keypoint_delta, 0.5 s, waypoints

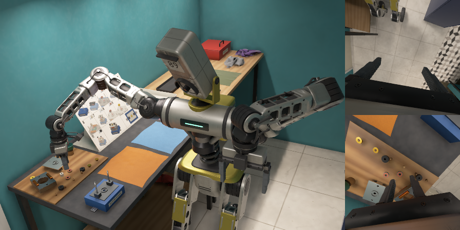R -534 872 1218, 0 100 0, 28 0 -96, 39. L 160 635 751, 0 100 0, 88 0 -47, 110. Base. Camera 970, -3 47 88, 100 7 0

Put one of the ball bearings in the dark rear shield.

R488555510503501496494501503 L500500500500500500500500500 B499500500
